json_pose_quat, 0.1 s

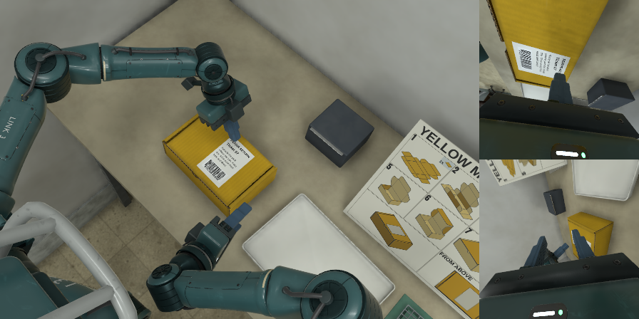R 413 -6 191, 90 9 -43, -43 1 -90, 50. L 565 153 125, -2 -36 -93, 100 -4 -1, 0. Base. Camera 193 -181 1072, 32 27 -91, 69 -72 3
{"right": {"position": [0.413, -0.006, 0.191], "rotation": [0.406, -0.609, 0.585, -0.349], "gripper": 0.050}, "left": {"position": [0.565, 0.153, 0.125], "rotation": [0.125, 0.707, 0.683, -0.136], "gripper": 0.000}, "base": [0.000, 0.000, 0.000]}

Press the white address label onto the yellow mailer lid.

{"right": {"position": [0.413, -0.007, 0.191], "rotation": [0.405, -0.608, 0.585, -0.352]}, "left": {"position": [0.567, 0.145, 0.109], "rotation": [0.127, 0.707, 0.683, -0.136]}}
